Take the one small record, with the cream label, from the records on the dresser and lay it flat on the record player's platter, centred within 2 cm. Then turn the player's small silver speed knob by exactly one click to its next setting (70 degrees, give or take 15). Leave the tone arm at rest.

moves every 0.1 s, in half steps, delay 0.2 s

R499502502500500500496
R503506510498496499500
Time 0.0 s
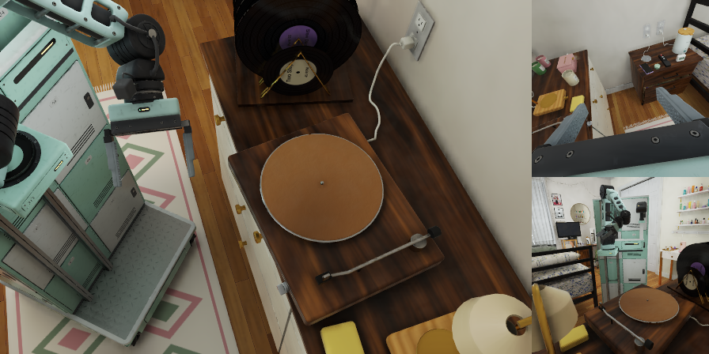C560 R458671345515551415402496481110e385588380

R509512524498492499488
R519524547496484499500
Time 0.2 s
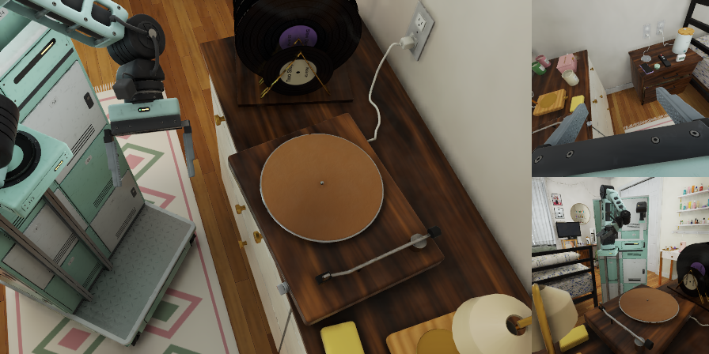C560 R458671345515551415402496480110e385588380

R531536569492478497487
R541548591491468496500
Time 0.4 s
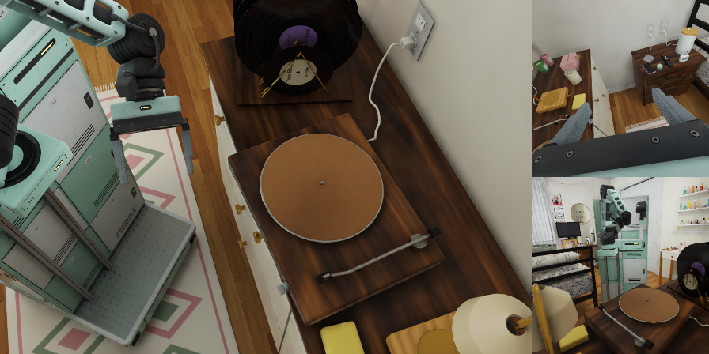C560 R460673349519550415403496475098e387588381

R548556609490462493488
R549562617489456492500
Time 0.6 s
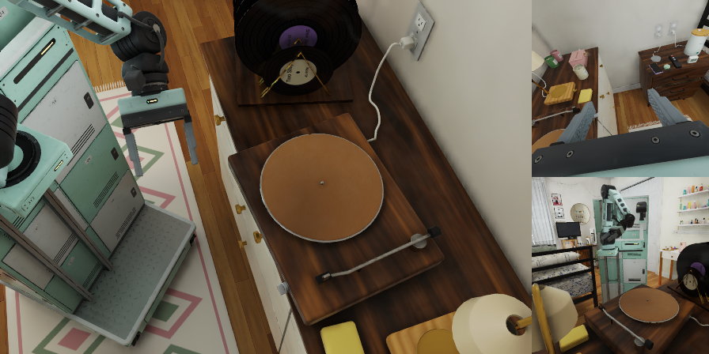C560 R464677358529547416406497466085e393590384

R548564622489454492487
R546566625487452490500
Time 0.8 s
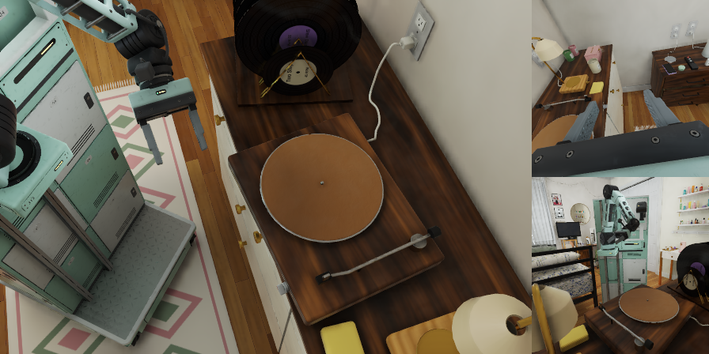C560 R468682366538544419410497456073e396591385

R543566625487450490488
R539568627487448490500
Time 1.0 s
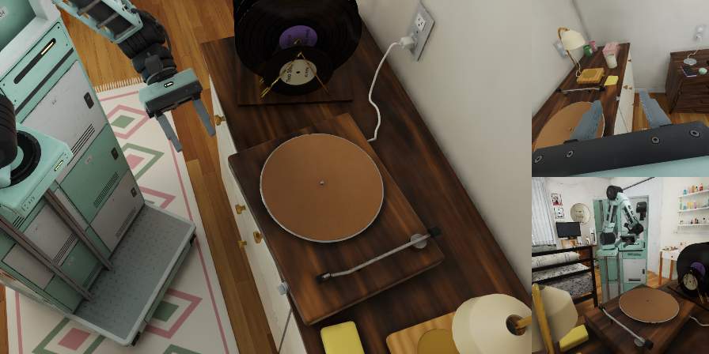C560 R473689381555538426420498440060e408596394

R533570628487446490488
R525572629488446489500
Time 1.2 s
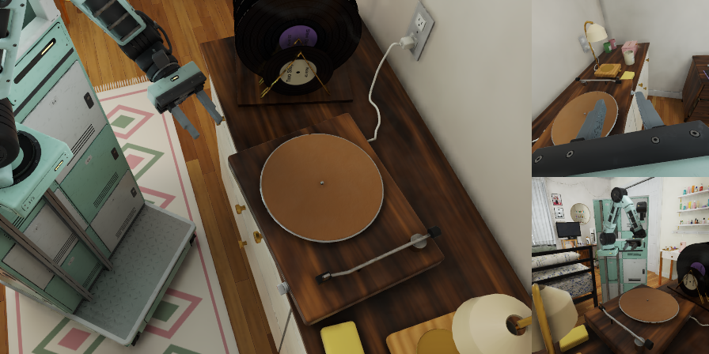C560 R478696394569533435432497427048e415601401

R518572629490448487492
R512574630491450488500
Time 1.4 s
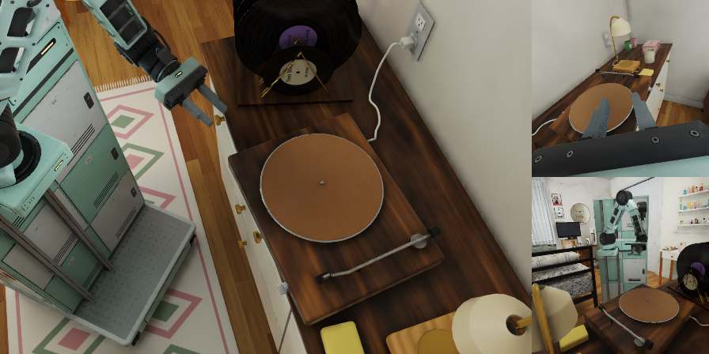C560 R480703406581527448446496416036e422608409

R505574629494452488500
R498576629497454490500
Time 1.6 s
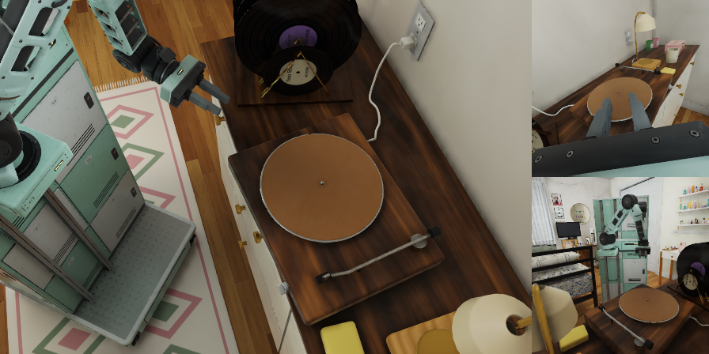C560 R482710419589522461461495408028e426616418

R492576627500458490500
R489576624501462488500
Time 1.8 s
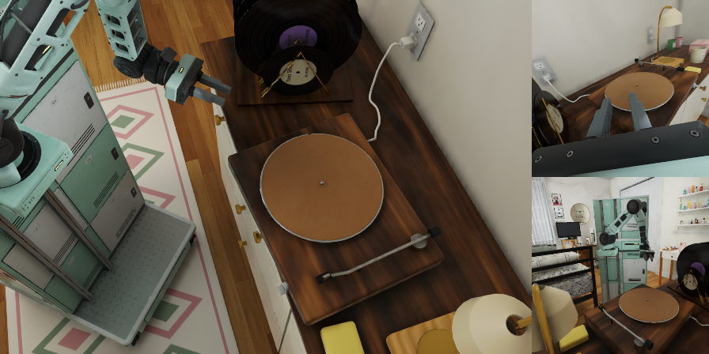C560 R482717432595519476476495403028e429625426

R484578624503466490500
R483572612504472491500
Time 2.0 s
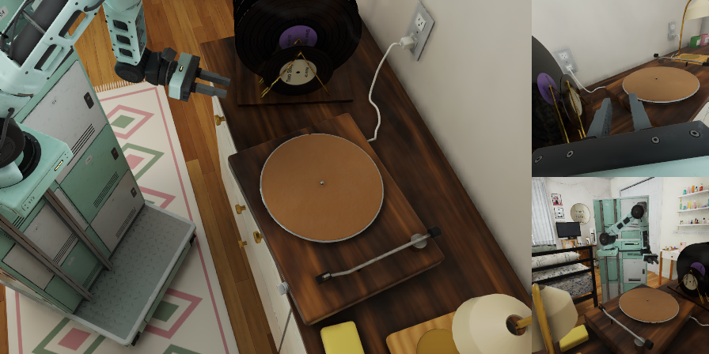C560 R481725444598515489489496401028e430634434

R482564600506476492500e495574549
R486548575505484494500
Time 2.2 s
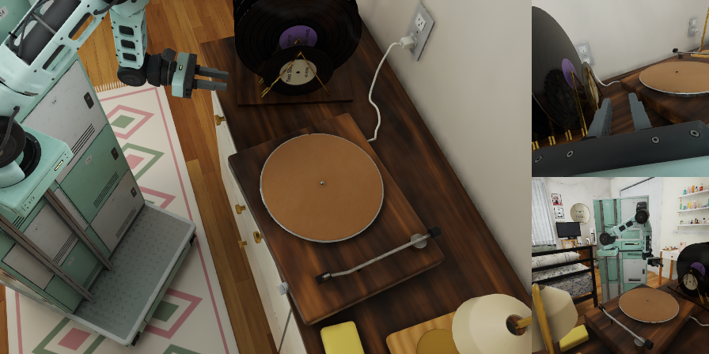C560 R480731453599513496497497400028e430639438

R489536552502488497500
R493520530
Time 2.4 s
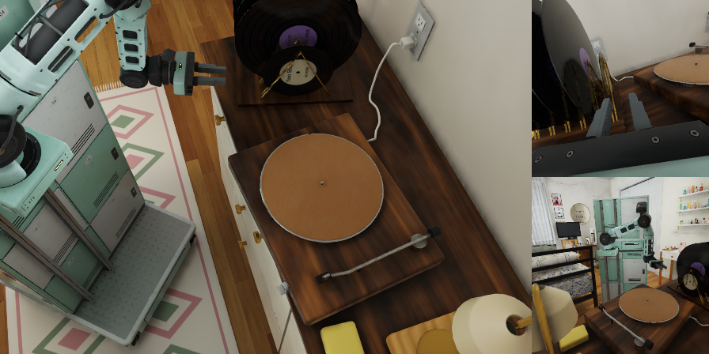C560 R478738464599510505505500400028e429650445

hold
R499502502501500498500
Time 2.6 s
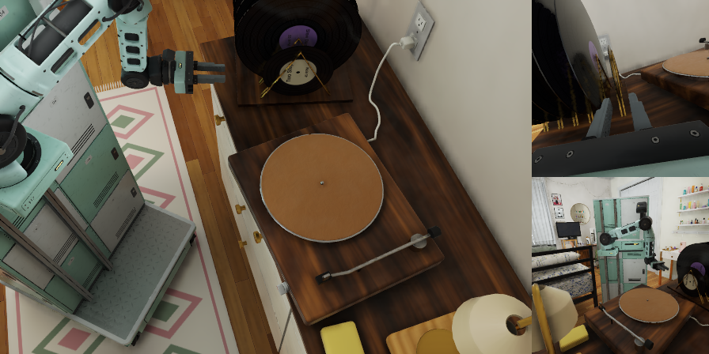C560 R477740468599509507507500400028e429652447

hold
hold
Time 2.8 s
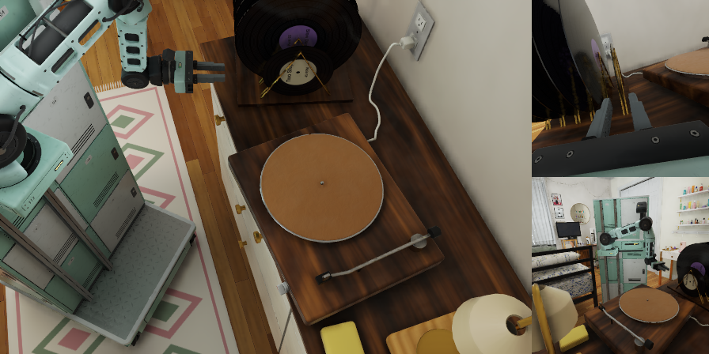C560 R477740468599509508508500400028e429653447

R509506504
R524510508500500497500
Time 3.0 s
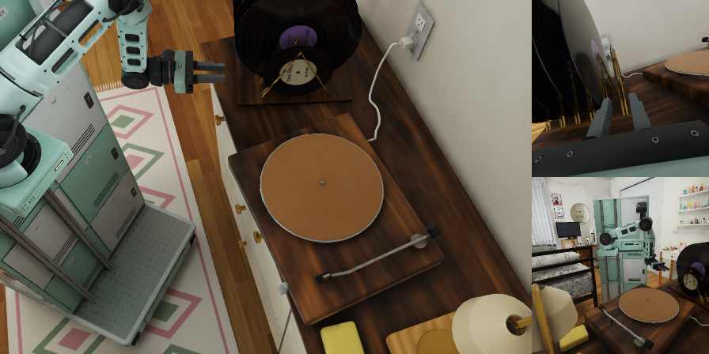C560 R477740468599508508508500400028e429653447

R543518513
R558522513499500494500
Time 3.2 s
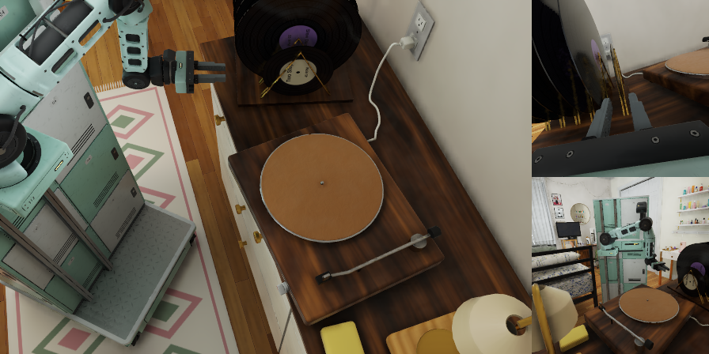C560 R479741469599508507507500400028e429654447

R569524512500500493500
R573522510502500491500
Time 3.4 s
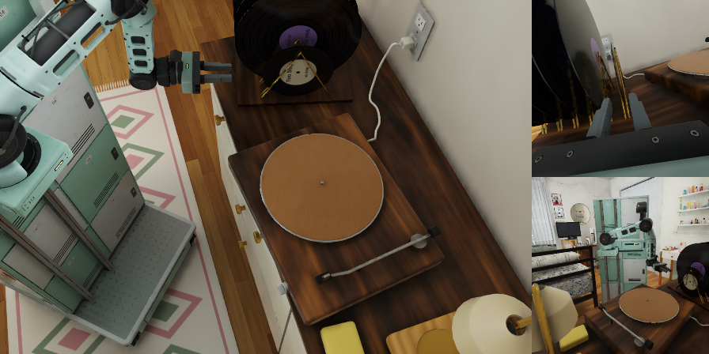C560 R483742470599507507507500400028e430655447

R566520505500500493500
R555514504499498494500e521526489
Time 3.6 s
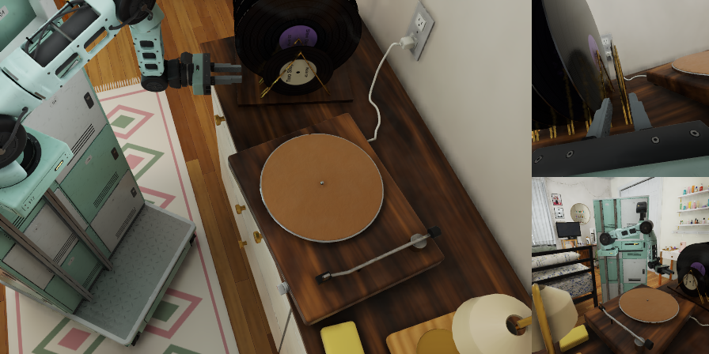C560 R492745471600503507507500400028e433661447

R543508503
R536506502501500498500
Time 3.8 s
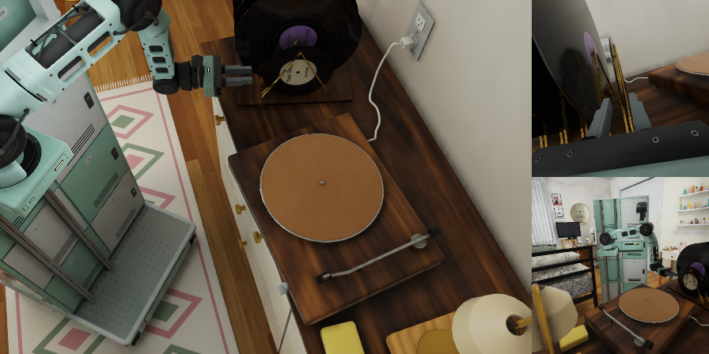C560 R498746472600501507507500400028e434664446

R530502503501500498500
R526502502
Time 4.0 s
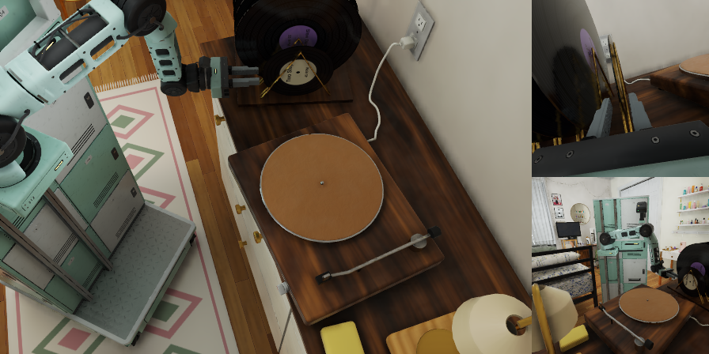C560 R502747472600500508508500400028e436666445

R514502501
R504502501
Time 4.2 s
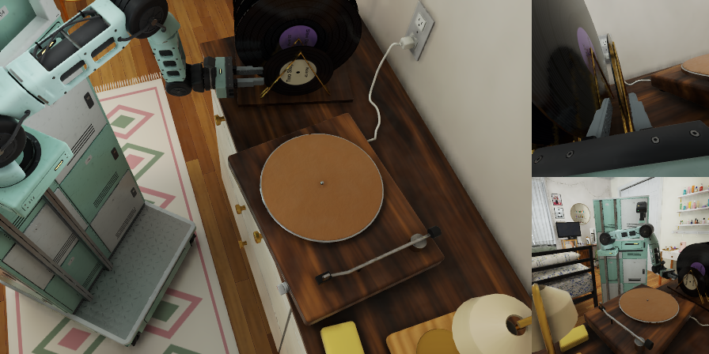C560 R504747472600500508508500400028e436666445

hold
hold
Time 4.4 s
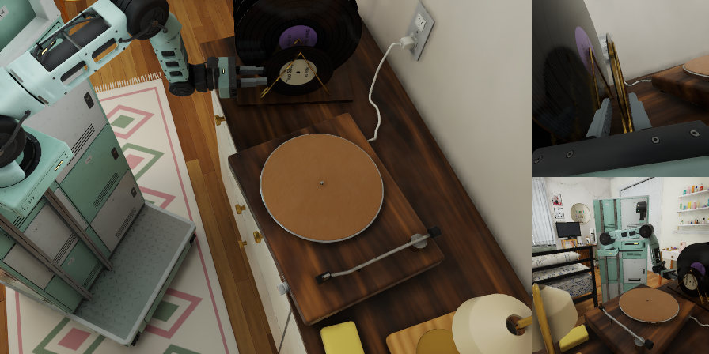C560 R506747472600500508508500400028e437667444

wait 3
R496502499
hold
hold
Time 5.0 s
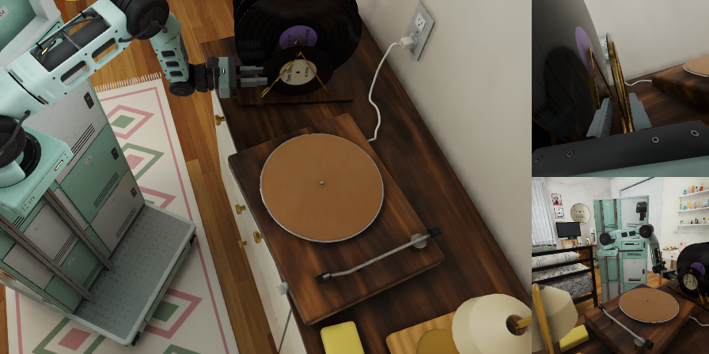C560 R506747472600500508508500400028e437666444

R497502500
hold
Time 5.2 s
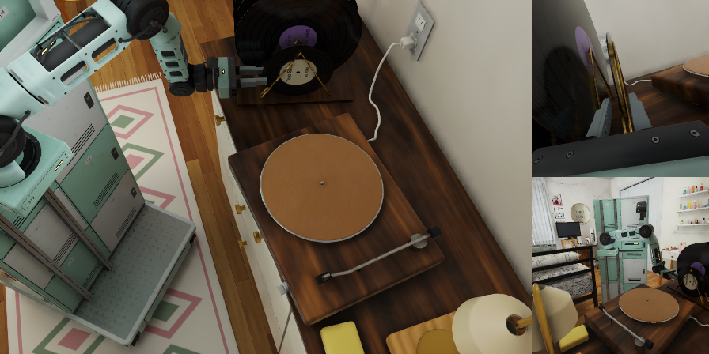C560 R505747472600500508508500400028e437666444

hold
R499502502500500500472
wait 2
R498500499
hold
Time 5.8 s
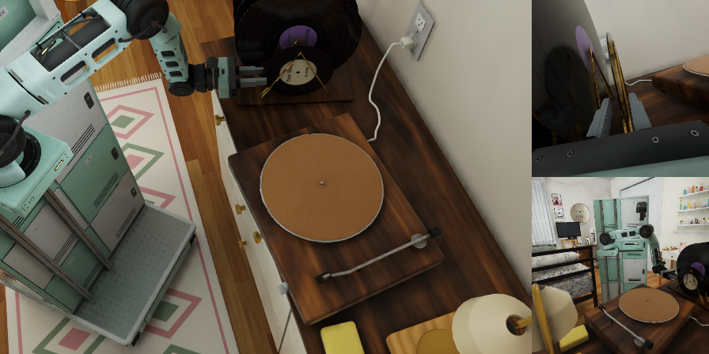C560 R505747472600500508508500400028e437667444

hold
hold
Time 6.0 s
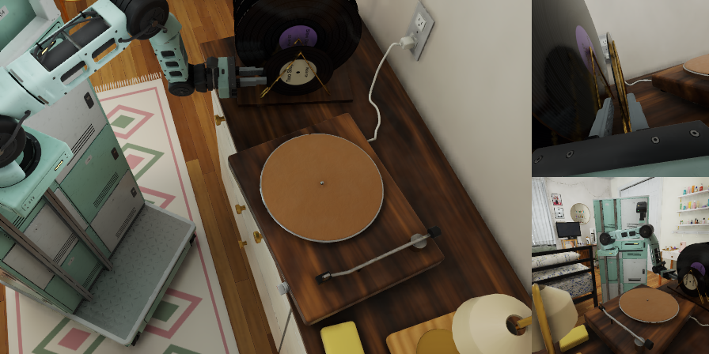C560 R505747472600500508508500400001e437667444

hold
R493496500
R484488498
